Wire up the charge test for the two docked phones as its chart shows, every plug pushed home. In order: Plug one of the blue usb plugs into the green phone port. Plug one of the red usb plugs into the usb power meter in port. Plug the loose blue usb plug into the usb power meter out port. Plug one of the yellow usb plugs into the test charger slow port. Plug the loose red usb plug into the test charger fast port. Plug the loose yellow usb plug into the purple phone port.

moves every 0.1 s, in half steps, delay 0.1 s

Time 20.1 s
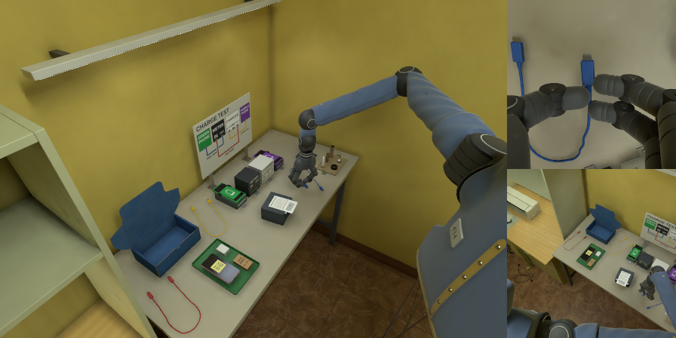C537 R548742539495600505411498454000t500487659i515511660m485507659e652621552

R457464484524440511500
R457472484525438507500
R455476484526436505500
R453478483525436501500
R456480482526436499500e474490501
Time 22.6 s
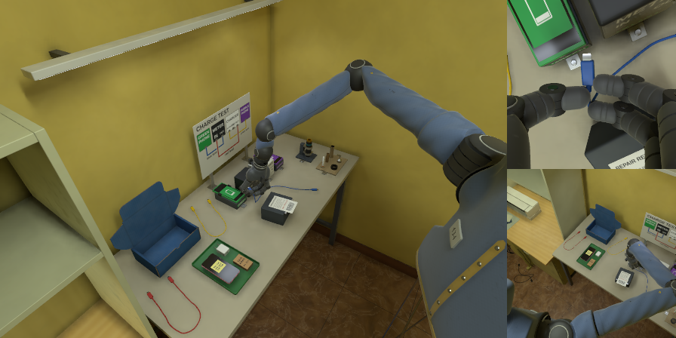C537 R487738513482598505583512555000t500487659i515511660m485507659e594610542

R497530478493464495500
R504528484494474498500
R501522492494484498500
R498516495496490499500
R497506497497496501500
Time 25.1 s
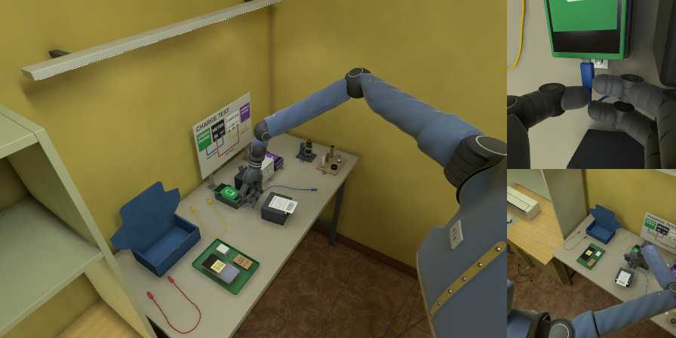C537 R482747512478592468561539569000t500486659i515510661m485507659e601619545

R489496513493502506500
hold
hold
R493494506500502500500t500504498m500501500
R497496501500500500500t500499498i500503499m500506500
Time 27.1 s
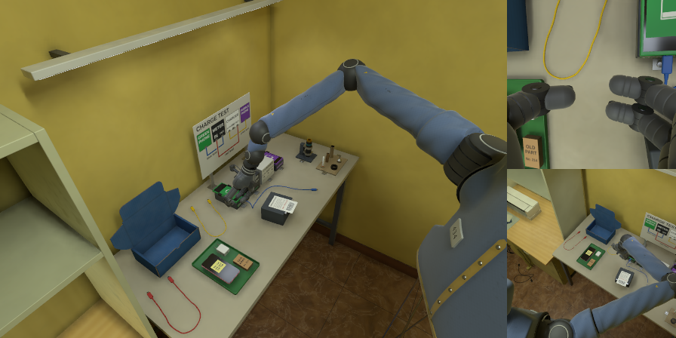C537 R466727487461592501562525575032t500472658i515527661m485526660e582607537

R434492395511506510500e394498440
R432496394506504507500e394500434
R431500398503502503500e396502428
R431504398500502500500e398506422
R432508396498502495500e402510417
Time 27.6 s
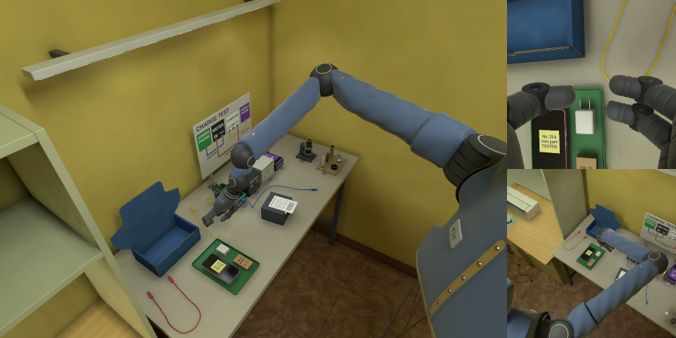C537 R446727459456589509563524574032t500472658i515527661m485526660e553606517

R430510400495502490500e403514409
R429512402495500485500
R429518402493500478500
R432524407494502475500
R438528418495502473500e418546381
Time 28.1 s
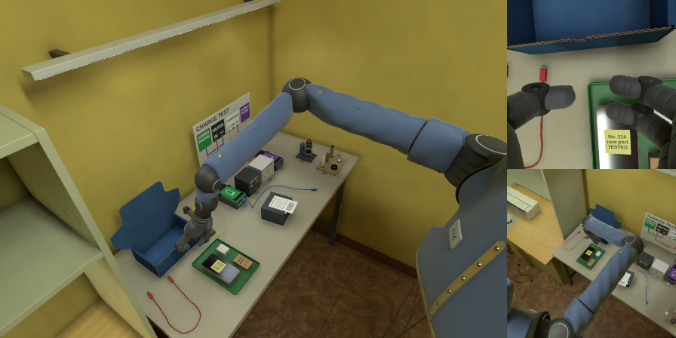C537 R427732432470595505567517572032t500472658i515527661m485526660e527610488

R448532432495500473500
R457538442495502473500
R462548448496502475500
R471556457499500480500
R484546475500500489500
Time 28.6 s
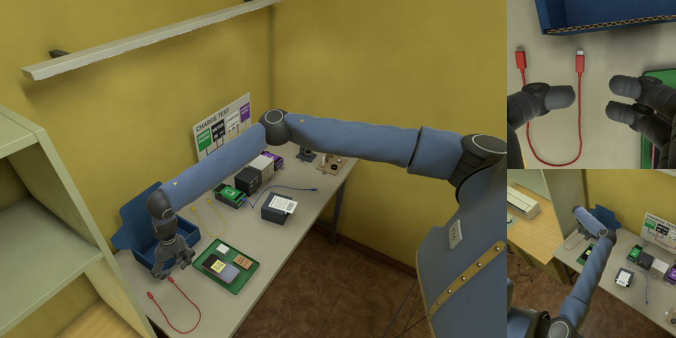C537 R414744414497600500571502570032t500472658i515527661m485526660e510624454

R496530492501500496500
R502512501500500500500
hold
hold
hold
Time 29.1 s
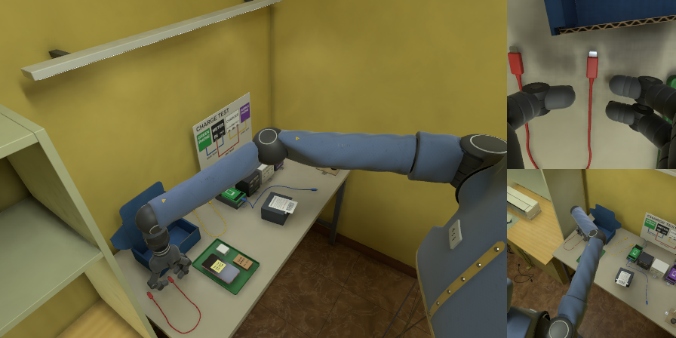C537 R413750413500600500571500571032t500472658i515527661m485526660e509627449

R503508497t500506500i500494500m500495500
R505518498t500504499i500498499m500498499
R504524499t500504500i500497500m500497500
R503524499t500500499i500499500
R503520497t500502499i500498499m500498499
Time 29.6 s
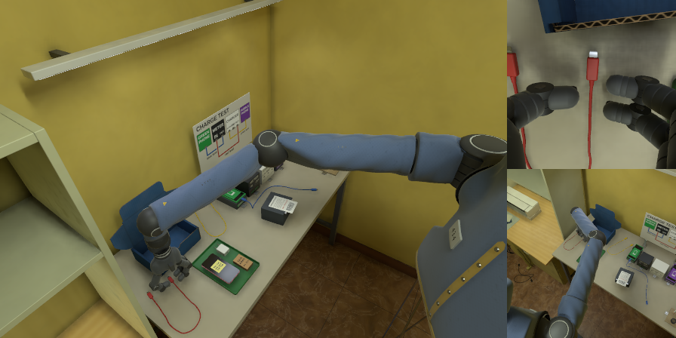C537 R413755413500600500571500570025t500476658i515524660m485523660e509631448

R503512497t500498501i500499500m500499500
Rt500501500i500498499m500498499
Rt500501501i500499501m500499501
Rt500501500i500499500m500499500
Rt500502499i500498499m500498499
R501494498t500502499m500498499
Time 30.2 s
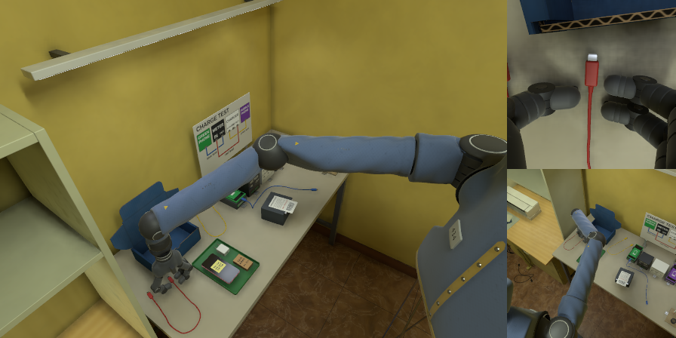C537 R413758413500600500571500570021t500477658i515521660m485521659e509632448

R501488498
R503478499t500502500i500499500
R503470497t500502501i500498501m500498501
R503468497t500503501i500497501m500497501
R503474499t500504501i500496501m500496501
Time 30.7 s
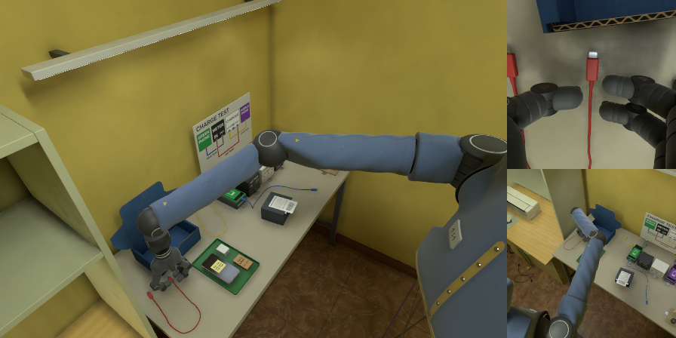C537 R413752412500600500571500570016t500481658i515519660m485518660e509628450

R503484499i500496500m500496500
R503492499t500504500i500495500m500495500
Rt500503500i500495500m500495500
Rt500504500i500495500m500495500
Rt500504500i500495500m500495500
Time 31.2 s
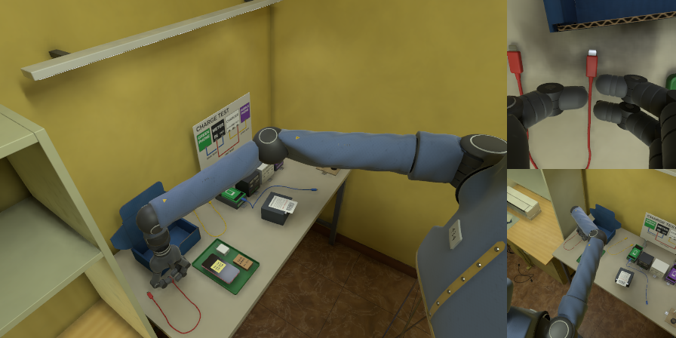C537 R413751413500600500571500570003t500486659i515512660m485512660e509627450

Rt500504500i500495500m500495500
Rt500504500
Rt500500499i500499500m500499500
Rt500502498i500498499m500498499
Rt500502498i500498499m500498499
hold
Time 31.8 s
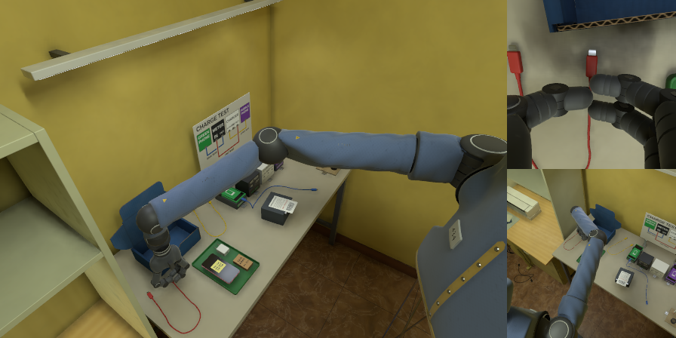C537 R413750413500600500571500570000t500491657i515506659m485506659e509627450

hold
Rt500501500
R504496499502498501500t500496500i500504500m500504500
Rt500487503i500513501m500513501
R503496499500500500500t500482502i500519501m500519501
Rt500485502i500516501m500517501
Ri500510500m500510500
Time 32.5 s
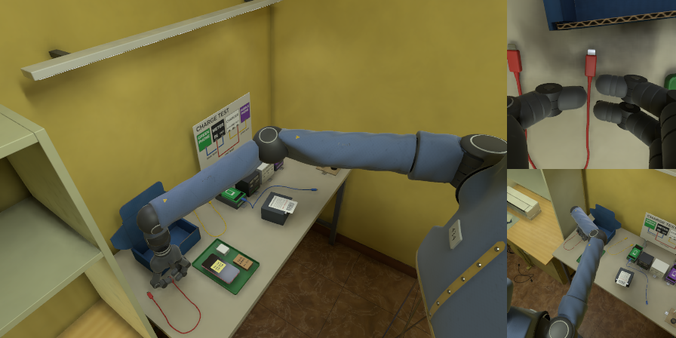C537 R413750413500600500570500571020t500477659i515520660m485520660e509627450

Rt500497500
Rt500499499
Rt500503499i500499500m500499500
R501504496t500504499i500499500m500499500
R501514496t500506499i500498499m500498499
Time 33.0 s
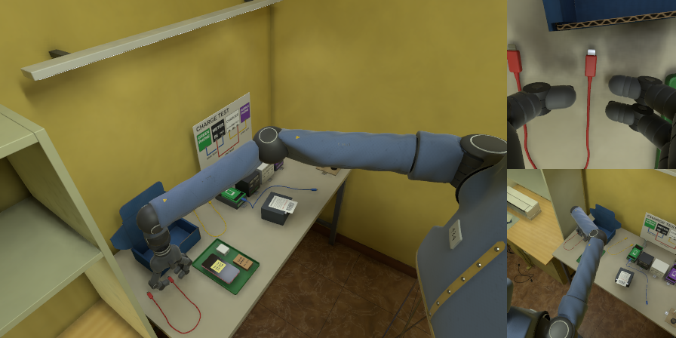C537 R413751413500600500570500571029t500474658i515526660m485526660e509627450

R503522497t500503500i500496500m500496500
R503524497t500499500i500499500m500499500
R503522499t500500499i500498499m500498499
R503516499t500498500i500499500m500499500
R503508499t500501500i500498500m500498500
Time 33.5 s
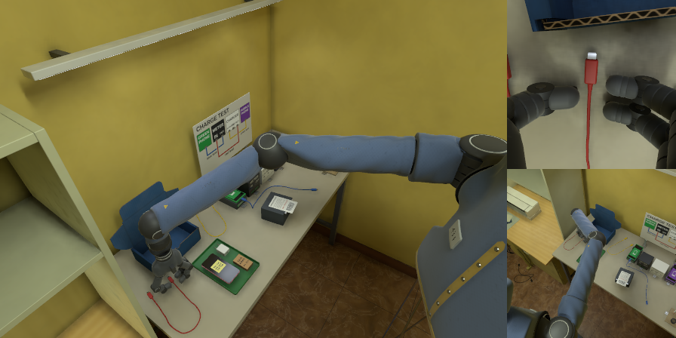C537 R413757413500600500571500571024t500477658i515523659m485523659e509631449

Rt500501501i500498501m500498501
Rt500501500i500499500m500499500
R501498496t500503499i500498499m500498499
R501498496
R503492497m500499500
R503482499i500499500m500499500
